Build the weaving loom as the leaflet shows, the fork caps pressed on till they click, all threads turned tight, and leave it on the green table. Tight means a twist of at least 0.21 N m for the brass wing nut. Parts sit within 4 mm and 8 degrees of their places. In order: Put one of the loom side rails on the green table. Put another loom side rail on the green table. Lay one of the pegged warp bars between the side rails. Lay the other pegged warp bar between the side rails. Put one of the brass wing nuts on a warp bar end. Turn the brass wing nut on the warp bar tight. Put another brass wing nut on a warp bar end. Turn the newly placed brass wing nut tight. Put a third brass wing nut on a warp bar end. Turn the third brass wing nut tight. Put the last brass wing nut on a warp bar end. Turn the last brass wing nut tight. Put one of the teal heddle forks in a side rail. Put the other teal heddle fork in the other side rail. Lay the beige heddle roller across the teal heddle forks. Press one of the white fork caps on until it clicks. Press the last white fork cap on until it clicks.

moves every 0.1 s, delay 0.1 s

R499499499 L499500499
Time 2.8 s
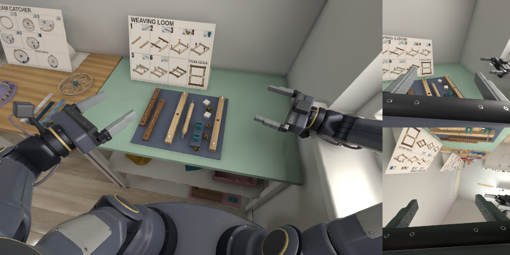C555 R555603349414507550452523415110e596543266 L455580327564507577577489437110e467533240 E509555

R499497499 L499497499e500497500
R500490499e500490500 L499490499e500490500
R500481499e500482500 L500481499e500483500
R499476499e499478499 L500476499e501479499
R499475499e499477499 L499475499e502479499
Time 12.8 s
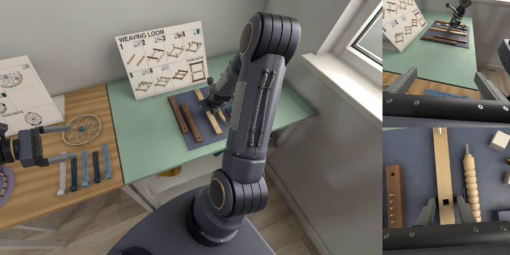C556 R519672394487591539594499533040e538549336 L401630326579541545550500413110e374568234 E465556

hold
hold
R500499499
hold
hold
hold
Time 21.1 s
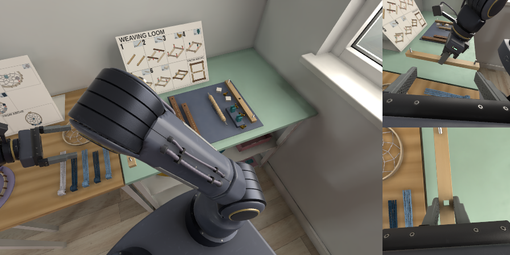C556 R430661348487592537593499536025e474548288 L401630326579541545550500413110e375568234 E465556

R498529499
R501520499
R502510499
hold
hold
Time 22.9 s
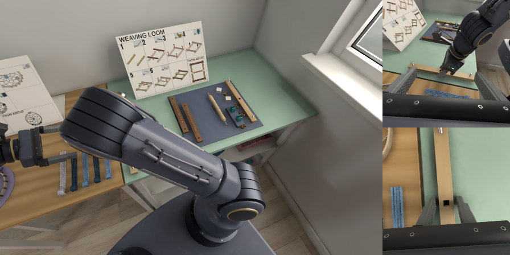C556 R429674348486592537593500537039e466556291 L401630326579541545550500413110e375568234 E465556

R502483500
R501469500
R503458500
R511454504
R522460509
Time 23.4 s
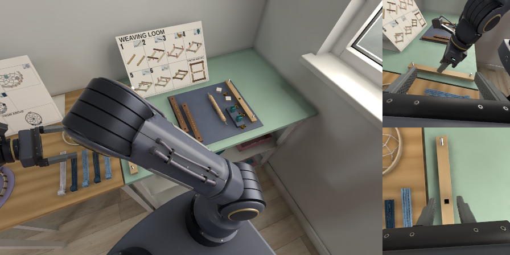C556 R430663348486592537593500537039e473549289 L401630326579541545550500413110e375568234 E465556

R535477515
R545493519
R550500521500501500500
R551501521
R551501521
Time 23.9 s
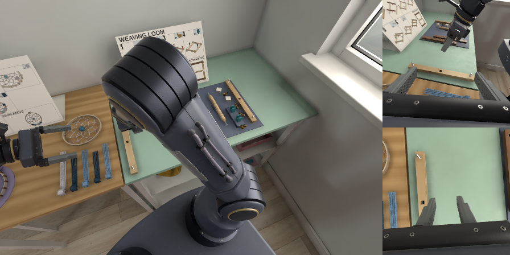C556 R451652357486592537593500537039e492538297 L401630326579541545550500413110e375568234 E465556

R551502521
R550502520500501500500
R552502521
R551501521
R550501521
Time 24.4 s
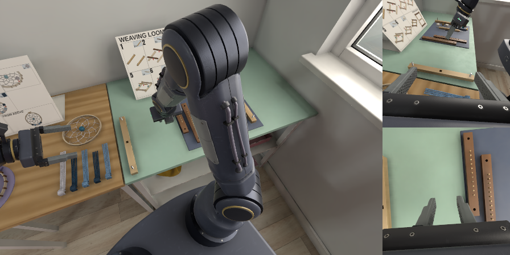C556 R475653368486592537593500536039e506535307 L401630326579541545550500413110e375568234 E465556

R550501521
R550502520500501500500
R551502520
R551501521
R550501521500501500500
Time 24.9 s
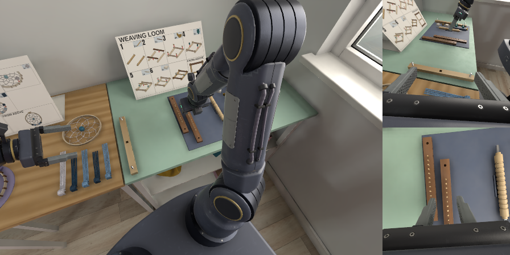C556 R502654379486592537594500535039e527536316 L401630326579541545550500413110e375568234 E465556

R550501520
R551502521
R552502521
R552502520
R551502520500501500500
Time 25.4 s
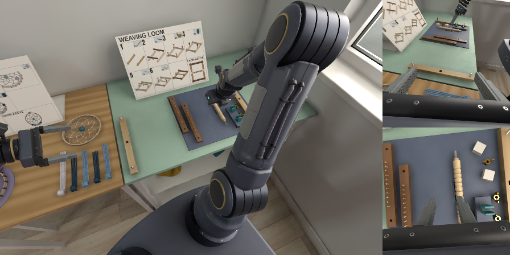C556 R528655390486592537594500535039e546540321 L401630326579541545550500413110e374568234 E465556

R552502521
R551501520
R548501519500501499500
R544501517
R533501513
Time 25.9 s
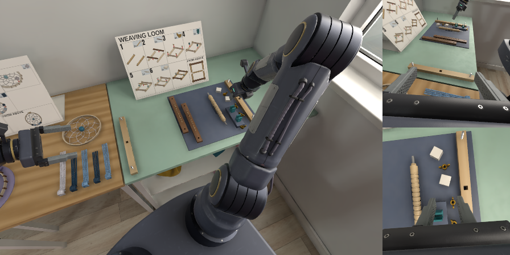C556 R556656403487592537594500534039e558548326 L401630326579541545550500413110e374568234 E465556

R521500508500500500500
R509499503
hold
hold
hold
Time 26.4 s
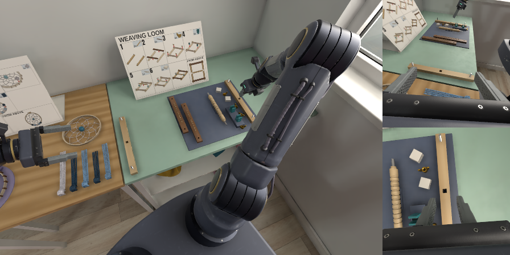C556 R564657406487592536594500534039e560550327 L401630326579541545550500413110e374568234 E465556

hold
hold
R500499498
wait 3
R498505501
R497511503
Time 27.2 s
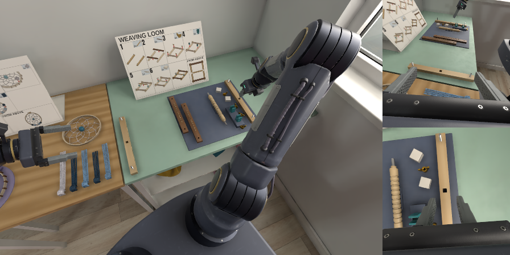C556 R564657406487592537594500533039e560550327 L401630326579541545550500413110e374568234 E465556

R496517505
R495521507500500500500
R495523508
R497522508
R498518506
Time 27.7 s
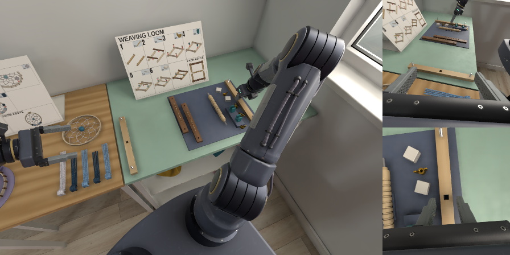C556 R562668409487592536594500533039e561556334 L401630326579541545550500413110e374568234 E465556

R498513505
R499506502
hold
R500499499
R500499499500500500461
hold
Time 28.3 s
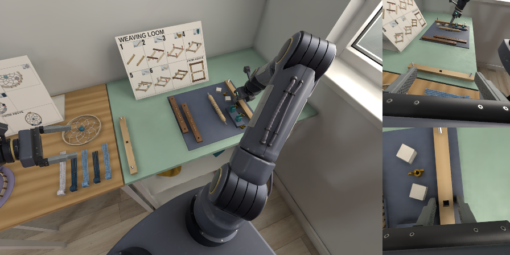C556 R561673411487592536594500533039e561560338 L401630326579541545550500413110e374568234 E465556

hold
hold
hold
hold
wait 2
R500492499
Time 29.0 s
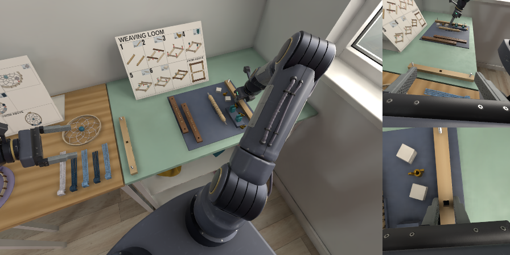C556 R561673411487592536594500533025e561560338 L401630326579541545550500413110e374568234 E465556

R500483499
R499469499
R497458497
R484459491
R470469483
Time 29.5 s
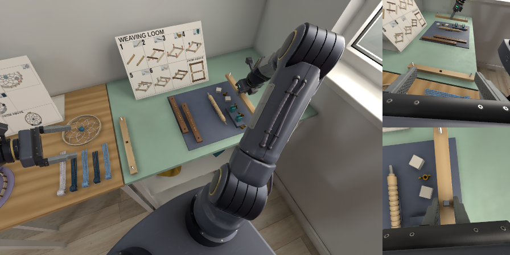C556 R560659411487592536594500533025e559554333 L401630326579541545550500413110e374568234 E465556

R459484478
R455495476500499500500
R452499475
R453499474
R454499474500499500500
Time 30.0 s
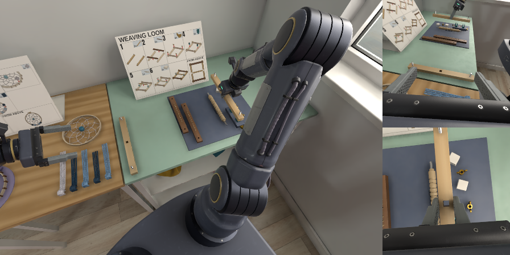C556 R537653399487592536594500534025e550543324 L401630326579541545550500413110e374568234 E465556

R452499474
R452499475
R453499475
R452499474500499500500
R453499474
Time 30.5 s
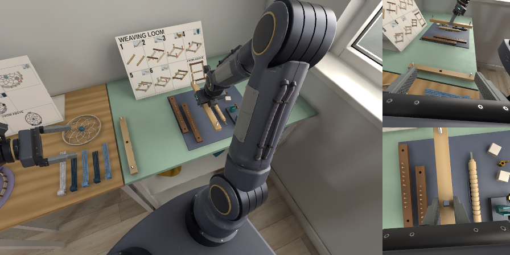C556 R512653386487592536594500535025e538538319 L401630326579541545550500413110e374568234 E465556

R451500474499499501500
R451500474499499501500
R453500474500499500500
R455502475
R460510479
